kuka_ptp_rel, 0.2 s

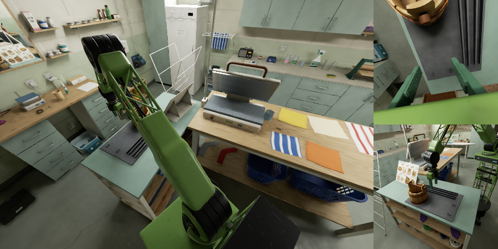R joints 0 53 84 0 42 68, 986 6 234, 1 0 -100, -92 -39 0, 70. Torso joints 887. Base. Camera 2 141 952, 54 -47 -69, -66 -75 0

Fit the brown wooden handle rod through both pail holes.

PTP_REL {A1 -0.08, A2 -0.22, A3 0.20, A4 0.00, A5 0.03, A6 0.08}
